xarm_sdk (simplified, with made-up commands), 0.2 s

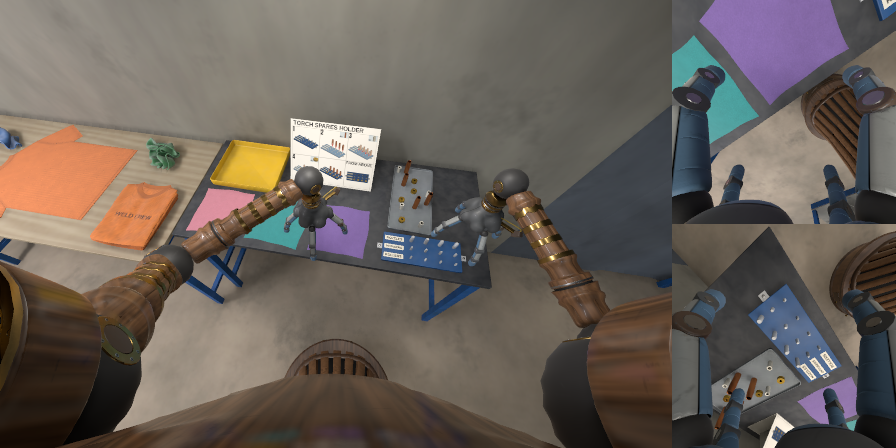R 567 -454 215, 0 0 -100, 0 100 0, 195, tips 0 -110 179, 109 0 179, 0 109 179, -109 0 179. L 578 93 194, 0 0 -100, 0 -100 0, 195, tips 0 110 179, 110 0 179, 0 -110 179, -110 0 179. Base. Camera 101 -1 1038, 51 2 -86, 3 -100 0
right.set_servo_cartesian([567.0, -454.3, 215.3, 179.8, 0.0, -180.0])
right.set_gripper_position(850)
right.move_thumb(0.0, -109.6, 178.9)
right.move_index(109.4, 0.0, 179.0)
right.move_middle(0.0, 109.4, 179.0)
right.move_ring(-109.4, 0.0, 179.0)
left.set_servo_cartesian([578.1, 93.1, 194.1, -179.9, 0.0, 0.0])
left.set_gripper_position(850)
left.move_thumb(0.0, 109.8, 178.8)
left.move_index(109.8, 0.0, 178.8)
left.move_middle(0.0, -109.8, 178.8)
left.move_ring(-109.8, 0.0, 178.8)
base.move(0.0, 0.0, 0.0)

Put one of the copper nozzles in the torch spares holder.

right.set_servo_cartesian([567.6, -453.8, 215.2, 179.9, -0.1, -180.0])
left.set_servo_cartesian([578.7, 93.6, 193.7, -180.0, 0.0, 0.0])
base.move(18.8, 6.3, -0.6)
